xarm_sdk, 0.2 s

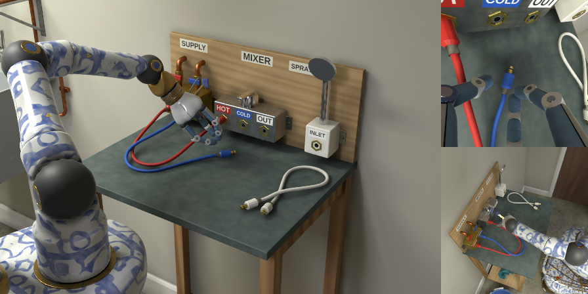R 600 98 64, 42 -49 -76, -67 -74 11, 23, tips 0 -41 146, 7 4 147, -8 3 147. Base. Camera -477 -827 763, 68 57 -46, 64 -77 -1
arm.set_servo_cartesian([599.6, 98.1, 63.7, 172.0, -39.4, -36.9])
arm.set_gripper_position(135)
arm.move_thumb(0.0, -41.1, 146.2)
arm.move_index(7.3, 4.1, 146.6)
arm.move_middle(-7.6, 3.5, 147.0)
base.move(0.0, 0.0, 0.0)

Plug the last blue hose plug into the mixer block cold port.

arm.set_servo_cartesian([598.5, 93.4, 56.5, 171.8, -39.0, -37.5])
arm.set_gripper_position(132)
arm.move_thumb(0.0, -41.0, 146.2)
arm.move_index(7.2, 3.8, 147.0)
arm.move_middle(-7.1, 3.5, 146.8)
base.move(-0.1, 0.0, 0.0)
